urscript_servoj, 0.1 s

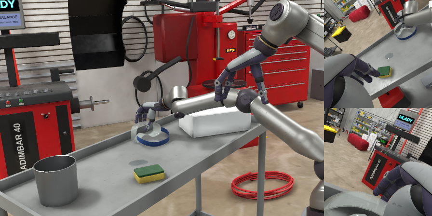R joints 11 46 58 -66 22 68, 778 -487 1027, 42 -2 -91, 75 -56 35, 46, tips 17 18 137, 26 87 138, 6 75 139, -14 72 134. L joints -67 9 82 -34 80 43, 321 -2 1276, 0 0 -100, -94 35 0, 106, tips 17 12 136, 28 -115 137, 6 -116 138, -18 -116 134. Camera 316 987 1509, 23 -94 -25, -97 -23 -5
servoj([0.1942, 0.7943, 1.0059, -1.1486, 0.3853, 1.1820]) # right
rq_move(143) # right
set_thumb([0.017, 0.018, 0.137]) # right
set_index([0.026, 0.087, 0.138]) # right
set_middle([0.006, 0.075, 0.139]) # right
set_ring([-0.014, 0.072, 0.134]) # right
servoj([-1.1639, 0.1524, 1.4343, -0.5875, 1.4020, 0.7494]) # left
rq_move(0) # left
set_thumb([0.017, 0.012, 0.136]) # left
set_index([0.028, -0.115, 0.137]) # left
set_middle([0.006, -0.116, 0.138]) # left
set_ring([-0.018, -0.116, 0.134]) # left

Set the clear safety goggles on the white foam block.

servoj([0.1945, 0.7956, 1.0064, -1.1514, 0.3848, 1.1848]) # right
rq_move(192) # right
set_thumb([0.017, 0.034, 0.134]) # right
set_index([0.025, 0.075, 0.137]) # right
set_middle([0.005, 0.078, 0.138]) # right
set_ring([-0.014, 0.076, 0.133]) # right
